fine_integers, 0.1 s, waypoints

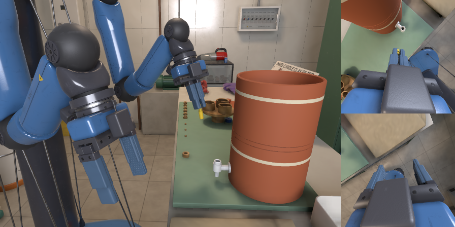R 426 -301 989, 34 -6 -94, -9 -100 3, 75. L 469 64 1019, 37 -17 -91, -70 -70 -15, 7. Base. Camera 610 -586 1223, -32 89 -33, 94 33 -1
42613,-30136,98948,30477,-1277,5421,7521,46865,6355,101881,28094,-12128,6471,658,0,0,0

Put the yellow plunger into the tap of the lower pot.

42670,-30157,98915,30470,-1288,5480,7521,49313,4197,102059,29221,-10450,6319,0,-4,-13,-10
